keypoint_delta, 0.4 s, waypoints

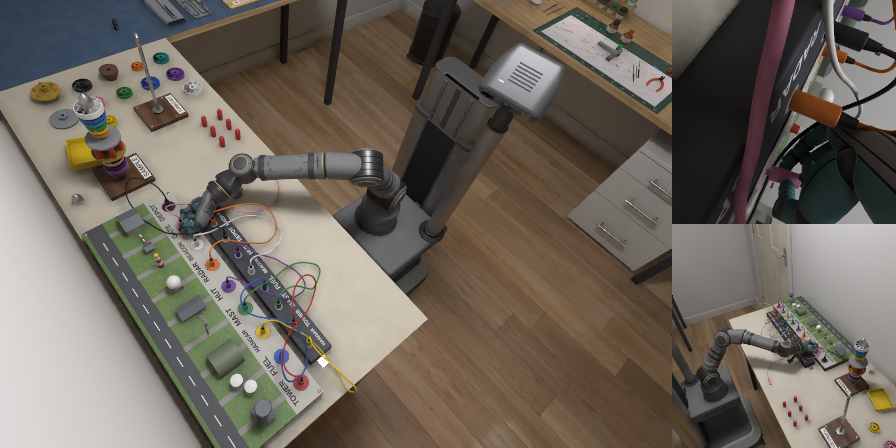R -279 947 574, -89 46 -7, 6 -3 -100, 0, tips 8 33 89, 15 49 92, 5 38 53. Base. Camera 987, 11 84 53, 99 -13 0

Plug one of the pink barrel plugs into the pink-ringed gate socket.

R498502502499499514500499487t507487503i499509500m500499508 B500500500
